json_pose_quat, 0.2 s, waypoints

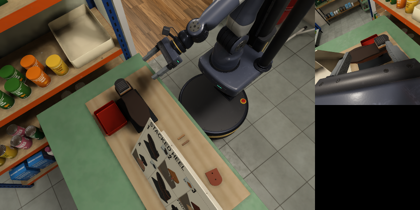R 471 -77 293, 87 -23 -43, -26 -96 -2, 87. Base. Camera 678 328 955, -18 -36 -92, -78 62 -9
{"arm": {"position": [0.471, -0.077, 0.293], "rotation": [0.063, 0.837, -0.118, 0.530], "gripper": 0.087}, "base": [0.000, 0.000, 0.000]}

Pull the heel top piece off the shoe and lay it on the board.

{"arm": {"position": [0.507, -0.108, 0.273], "rotation": [0.043, 0.860, -0.082, 0.502]}}
